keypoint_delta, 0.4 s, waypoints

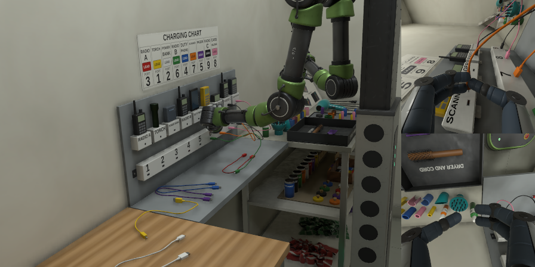R 452 428 2087, -20 97 10, -49 -1 -87, 21, tips 0 -19 129, 12 19 131, -12 19 131. L 60 422 1826, 21 -16 97, 1 99 16, 0, tips 0 8 129, 12 -5 129, -12 -8 131. Base. Camera 646, -2 27 96, 100 6 0

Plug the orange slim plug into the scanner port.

R500500500502500504498500496t500500500i500500500m500500500 L503500497500505501501504501t500497498i500500500m500504498 B500500500
